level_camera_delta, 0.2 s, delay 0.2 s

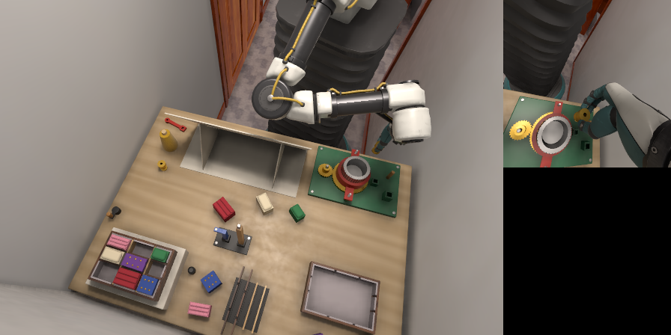R 379 767 450, -12 99 -9, 60 15 79, 20, tips 15 29 124, 24 64 126, 7 64 125, -10 43 56, -22 42 51. Base. Camera 953, 0 90 44, 100 1 0

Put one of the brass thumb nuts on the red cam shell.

R476552550503479493485t502517495i498490497m500493497r500500500l500500500
